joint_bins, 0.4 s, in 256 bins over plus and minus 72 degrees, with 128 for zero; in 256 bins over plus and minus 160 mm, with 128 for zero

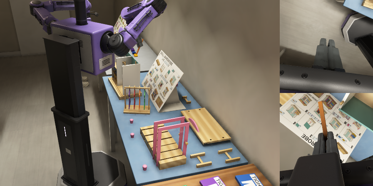R joints 136 24 57 115 -27 -112 -73, 404 -147 369, 1 -44 -90, -2 90 -44, 7. L joints 152 72 32 112 -41 -105 -146, 444 370 348, 0 0 -100, -50 -87 0, 4. Torso joints 828. Base. Camera -997 -1128 962, 72 50 -49, 58 -82 1

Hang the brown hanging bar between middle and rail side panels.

111 103 133 112 140 112 105 0 128 128 128 128 128 128 128 20 129 128 128 128
